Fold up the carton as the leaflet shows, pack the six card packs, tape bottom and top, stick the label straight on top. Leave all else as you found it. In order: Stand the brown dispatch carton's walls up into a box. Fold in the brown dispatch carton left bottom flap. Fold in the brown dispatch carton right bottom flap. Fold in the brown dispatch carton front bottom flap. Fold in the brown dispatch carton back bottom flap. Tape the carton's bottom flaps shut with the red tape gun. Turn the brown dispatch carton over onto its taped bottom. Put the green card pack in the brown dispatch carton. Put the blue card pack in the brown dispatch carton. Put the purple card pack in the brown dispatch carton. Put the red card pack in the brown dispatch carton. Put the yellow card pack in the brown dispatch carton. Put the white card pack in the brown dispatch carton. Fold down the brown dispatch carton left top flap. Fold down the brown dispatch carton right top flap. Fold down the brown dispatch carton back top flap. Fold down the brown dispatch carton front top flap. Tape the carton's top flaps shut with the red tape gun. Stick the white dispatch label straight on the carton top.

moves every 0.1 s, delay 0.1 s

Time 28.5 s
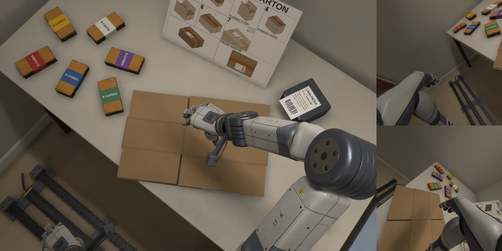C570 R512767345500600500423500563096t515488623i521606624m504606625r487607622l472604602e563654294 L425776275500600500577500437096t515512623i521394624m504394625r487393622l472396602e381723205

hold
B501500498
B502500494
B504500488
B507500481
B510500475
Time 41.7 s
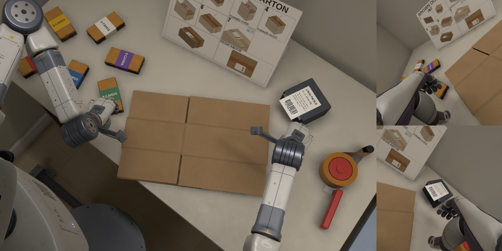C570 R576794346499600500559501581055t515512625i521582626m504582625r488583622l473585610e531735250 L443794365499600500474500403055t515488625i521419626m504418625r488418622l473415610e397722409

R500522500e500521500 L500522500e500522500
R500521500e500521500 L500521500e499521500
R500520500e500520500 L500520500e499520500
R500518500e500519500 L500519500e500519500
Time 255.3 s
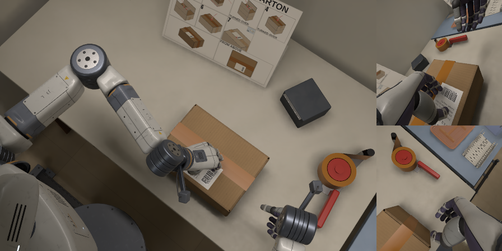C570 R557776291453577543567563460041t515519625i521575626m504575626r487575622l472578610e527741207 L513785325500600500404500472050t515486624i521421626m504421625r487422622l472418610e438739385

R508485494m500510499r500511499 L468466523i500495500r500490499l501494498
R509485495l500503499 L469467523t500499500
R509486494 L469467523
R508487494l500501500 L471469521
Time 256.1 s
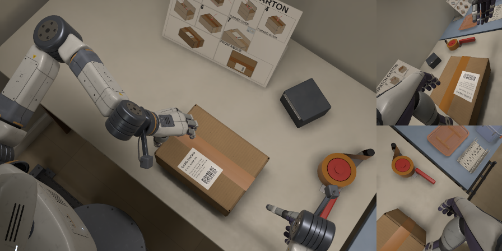C570 R562766287454577543567562460079t515500625i521594625m504594625r488595621l472595607e527738207 L493761340501600500404501472080t515501624i521406626m504406625r487405622l472406607e419729399

hold
L499500500
L498499500
R499500500
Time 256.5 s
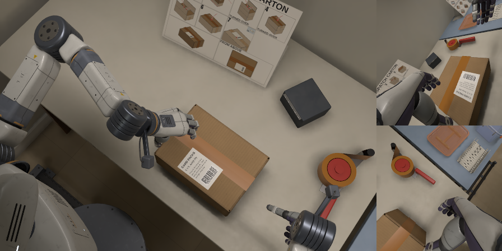C570 R562766287454577543567562460079t515500625i521594625m504594625r488595621l472595607e527738207 L493762340500600500404500472080t515501624i521406626m504406625r487405622l472406607e419729399

hold
hold
hold
hold
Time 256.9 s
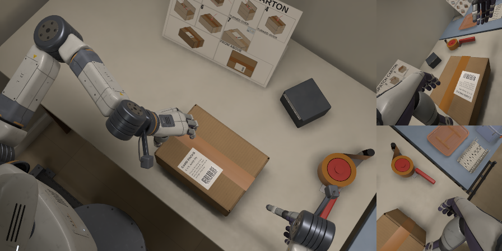C570 R562766287454577543567562460079t515500625i521594625m504594625r488595621l472595607e527738207 L493761340500600500404500472080t515501624i521406626m504406625r487405622l472406607e419729399

hold
hold
hold
hold
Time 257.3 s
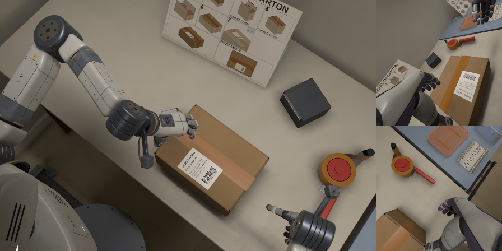C570 R562766287454577543567562460079t515500625i521594625m504594625r488595621l472595607e527738207 L493761340500600500404500472080t515501624i521406626m504406625r487405622l472406607e419729399

hold
hold
hold
hold
hold
L499500500
hold
L500500500
done
